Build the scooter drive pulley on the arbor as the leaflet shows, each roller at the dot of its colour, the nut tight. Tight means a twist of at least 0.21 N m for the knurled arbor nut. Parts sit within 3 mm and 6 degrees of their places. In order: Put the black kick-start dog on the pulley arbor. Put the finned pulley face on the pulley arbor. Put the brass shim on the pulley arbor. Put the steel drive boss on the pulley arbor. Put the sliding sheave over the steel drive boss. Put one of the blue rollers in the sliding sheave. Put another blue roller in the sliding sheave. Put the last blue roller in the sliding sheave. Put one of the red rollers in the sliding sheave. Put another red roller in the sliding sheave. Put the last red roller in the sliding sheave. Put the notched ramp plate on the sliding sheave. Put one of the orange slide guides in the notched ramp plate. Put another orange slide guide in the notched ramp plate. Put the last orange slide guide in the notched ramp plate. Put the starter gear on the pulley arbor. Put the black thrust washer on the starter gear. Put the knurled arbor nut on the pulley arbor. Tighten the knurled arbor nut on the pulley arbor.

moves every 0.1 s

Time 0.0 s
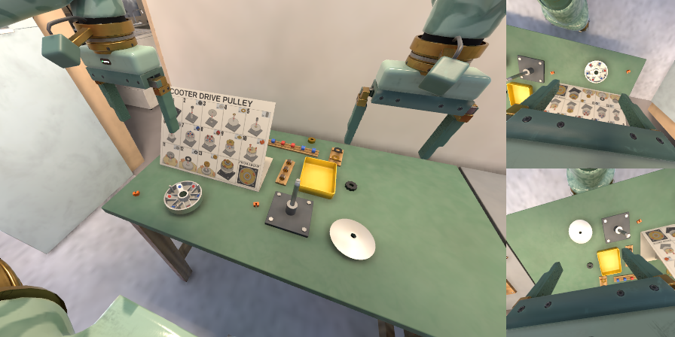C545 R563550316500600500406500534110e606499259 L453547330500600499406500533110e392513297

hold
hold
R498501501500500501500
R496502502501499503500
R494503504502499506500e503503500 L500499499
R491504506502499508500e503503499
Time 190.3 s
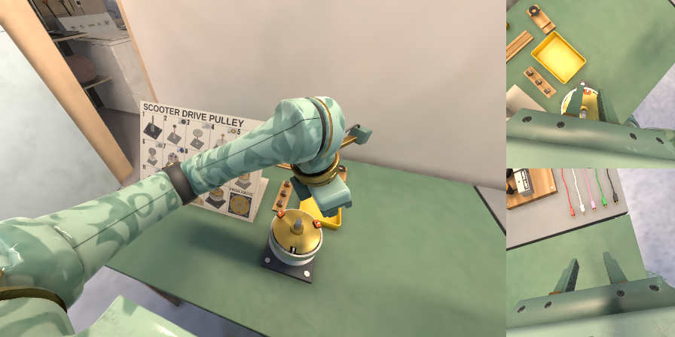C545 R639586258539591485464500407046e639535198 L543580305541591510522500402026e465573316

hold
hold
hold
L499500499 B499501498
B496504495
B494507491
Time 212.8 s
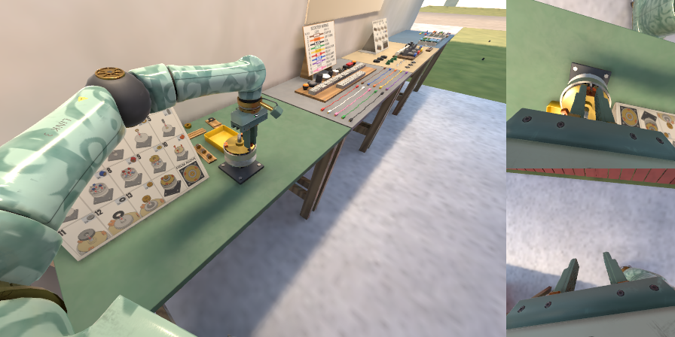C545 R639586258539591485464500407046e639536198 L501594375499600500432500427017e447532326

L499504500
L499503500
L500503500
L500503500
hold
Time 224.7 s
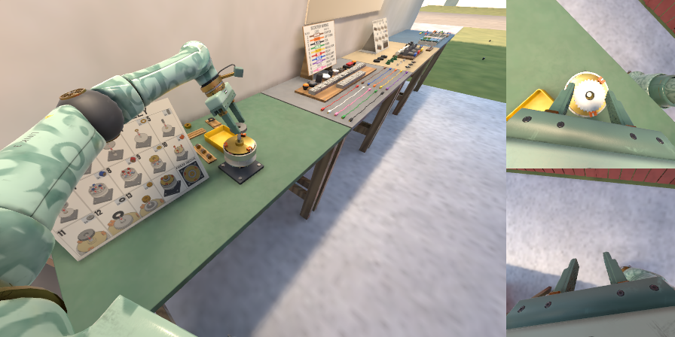C545 R639586258539591485464500407046e639535198 L493583383549586491483499401057e431540325

hold
hold
hold
L500502499
L501504499
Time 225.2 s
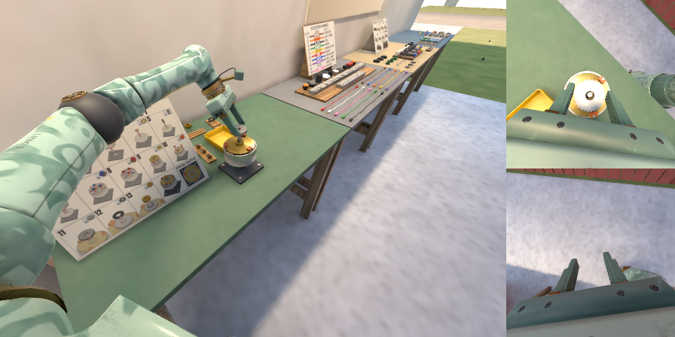C545 R639586258539591485464500407046e639535198 L493585383549587491482500402057e432541325

L501504499
L500503499
L499505499
L499507499
L500510500
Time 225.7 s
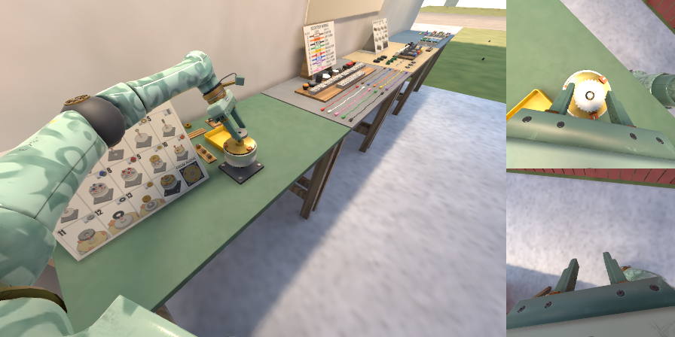C545 R639586258539591485464500407046e639535198 L493588383549587491483500402057e431543325

L500511500
L500509500
L499507499
L499508500
L500507501
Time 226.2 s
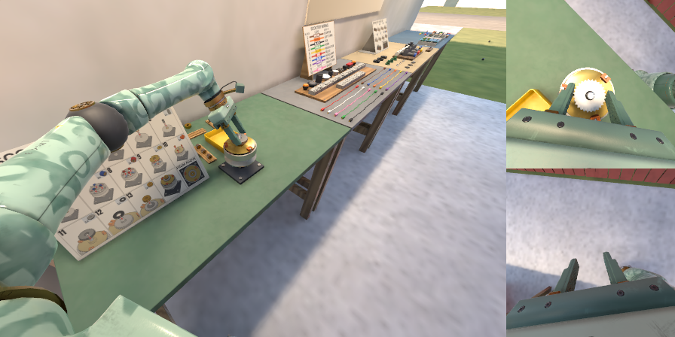C545 R639586258539591485464500407046e639535198 L493594383549587491482500402057e432545324

L500502500
hold
hold
L500500500500500500510
hold
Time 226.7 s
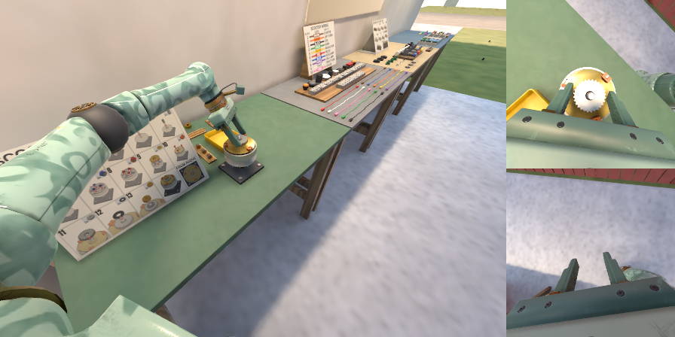C545 R639586258539591485464500407046e639535198 L493594383549586491483500402067e432546324

hold
hold
L500498499
L500489499
L498479499
L491471494501501502500
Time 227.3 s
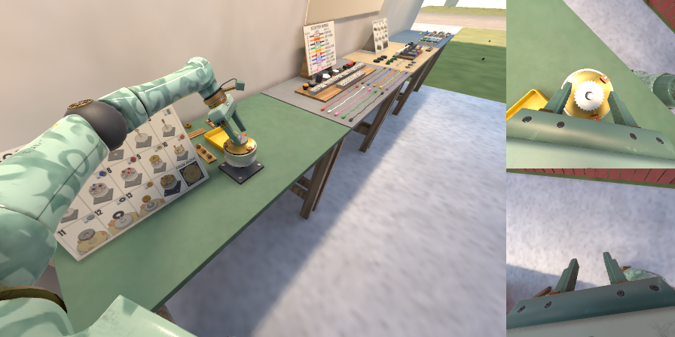C545 R639586258539591485464500407046e639535198 L493590383549586491483500402067e431544324

L481468487502504504500
L464477476504508507500e462483490
L450491467505511510500
L442499462505512511500
L440501460504513512500
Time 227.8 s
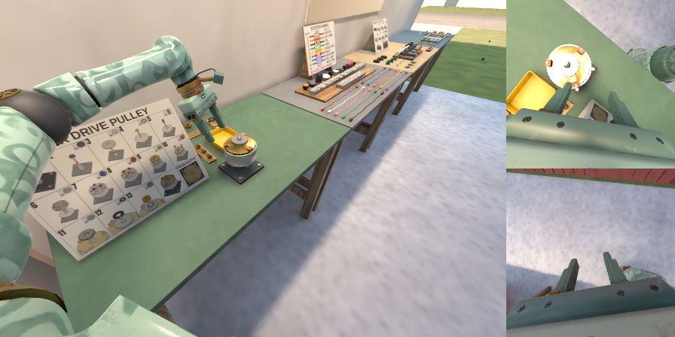C545 R639586258539591485464500407046e639535198 L473581369535593492468504405067e410537316

L439501459504513512500
L439501460505513513500
L439501460505513513500
L440501460504513512500
L443503463504512512500
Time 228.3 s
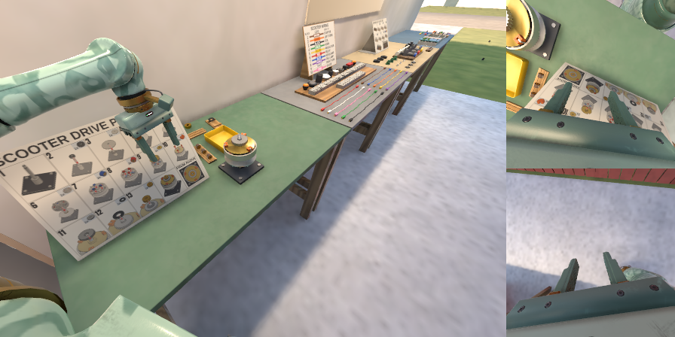C545 R639586258539591485464500407046e639535198 L440581347512599497446504416067e386536296

L449505467503511511500
L465510477502508508500
L482513488
L493510495499501502500
hold
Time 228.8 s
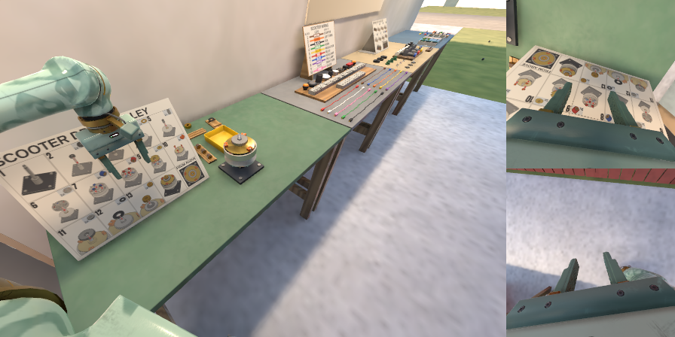C545 R639586258539591485464500407046e639535198 L424586337501600500436500423067e377537282

hold
hold
B500499501
B501497505
B502493510
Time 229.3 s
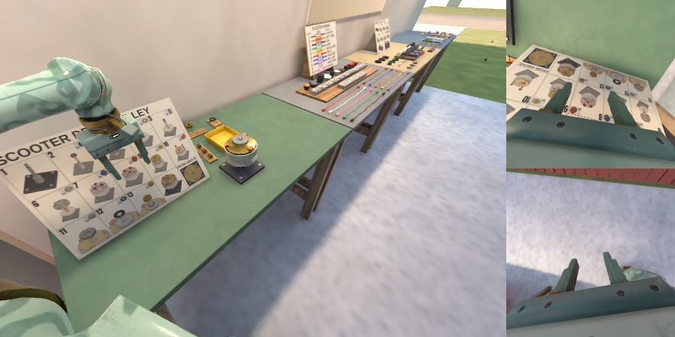C545 R639585258540591485464500407046e639535197 L424586337500600500436500423067e377537283

B504490515
B505487520
B506483526
B507479531
B508476536
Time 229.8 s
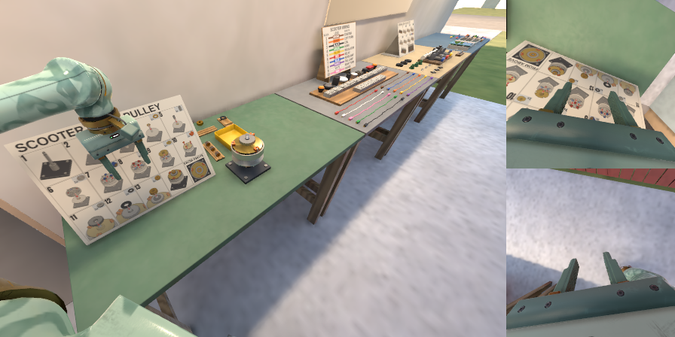C545 R639585258540591485464500407046e638535196 L424586337500600500436500423067e377537284

B509473541
B510471545
B512468550
B513464555
B514461558
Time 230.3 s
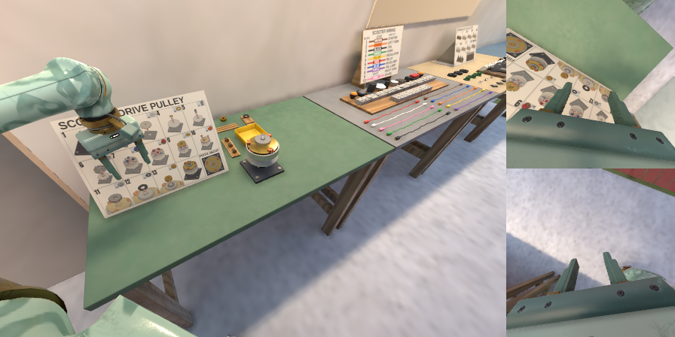C545 R639586258540591485464500407046e637535195 L424586337500600500436500423067e377537285

B515459561
B516457565
B518455569
B518454572
B519451575
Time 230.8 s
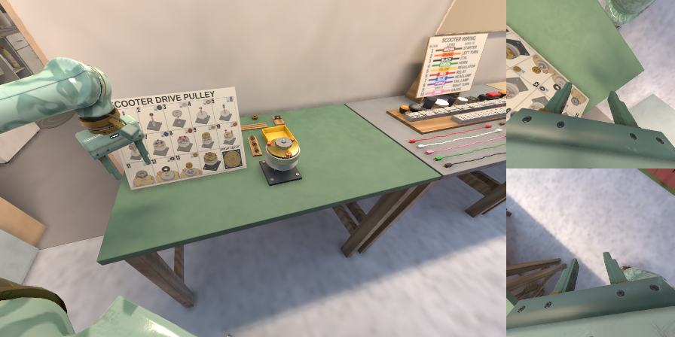C545 R639586258539591485464500407046e636535194 L424586337500600500436500423067e376537286

B520450577
B520449579
B521447582
B521446582
B522445585
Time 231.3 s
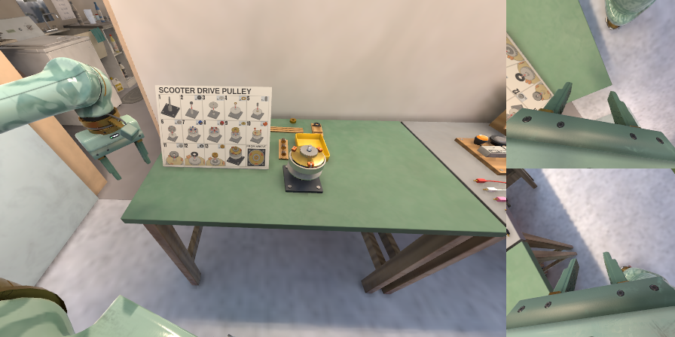C545 R639586258539591485464500407046e636535194 L424586337500600500436500423067e376537286

B522446584
B522444586
B522444585
B522444586
B522445586
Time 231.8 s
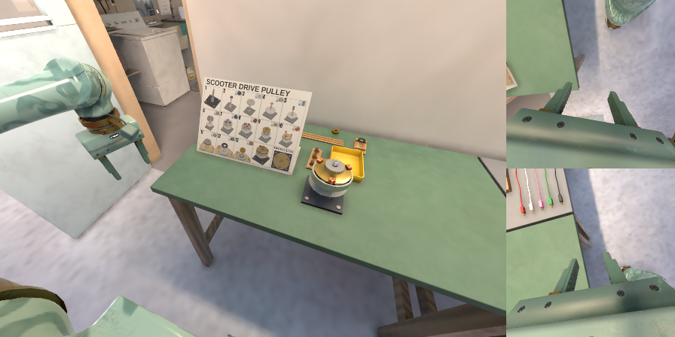C545 R639586258539591485464500407046e635535194 L424586337500600500436500423067e376537287

B522446583
B521447582
B520448580
B520448579
B520450577
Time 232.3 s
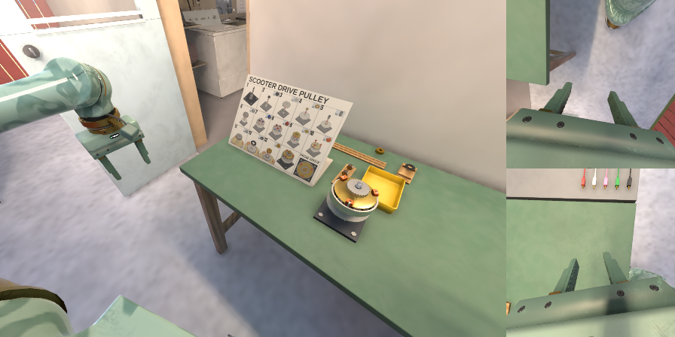C545 R639586258539591485464500407046e636535194 L424586337500600500436500423067e376537286

B519451575
B518453572
B517455569
B516457566
B516459562
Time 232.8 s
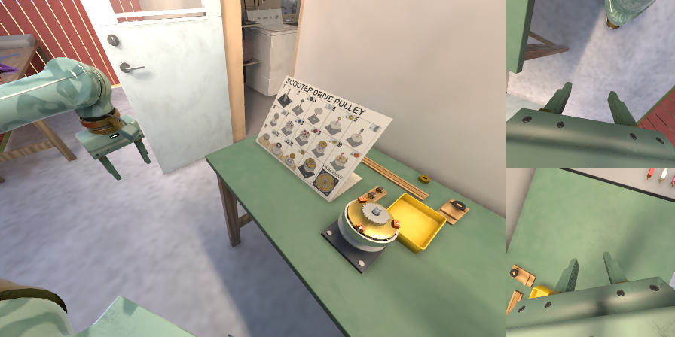C545 R639586258539591485464500407046e636535195 L424586337500600500436500423067e376537285

B515462558
B513464556
B512467550
B511470545
B509473541
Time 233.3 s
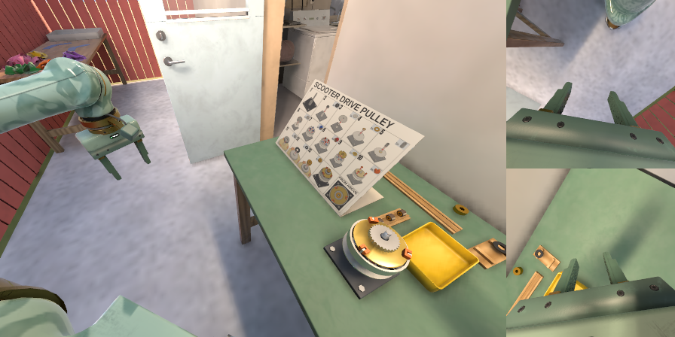C545 R639586258539591485464500407046e637535196 L424586337500600500436500423067e377537284

B508476537
B507479532
B506482526
B505486521
B504490516
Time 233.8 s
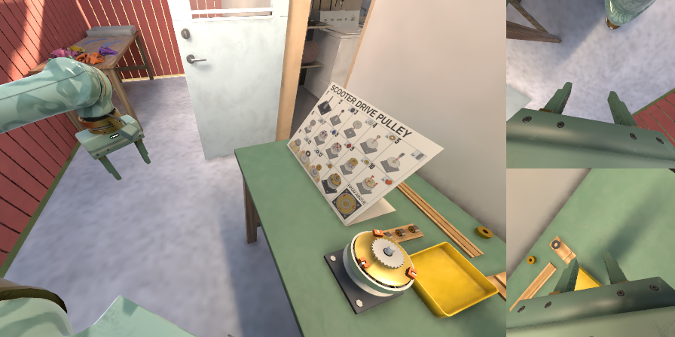C545 R639586258539591485464500407046e638535197 L424586337500600500436500423067e377537283

B502493510
B501496506
hold
hold
R500500501500501500503
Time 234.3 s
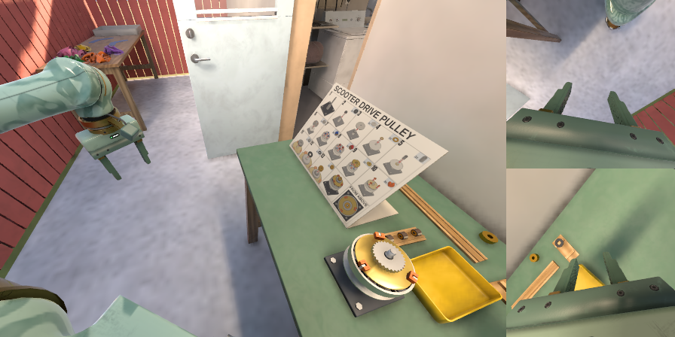C545 R639586258539591485464500407046e639535198 L424586337500600500436500423067e377537282

R506505503501504501500
R514511508502510502500
R525520516503518503500
R534528523504525504500
R540534527505530505500
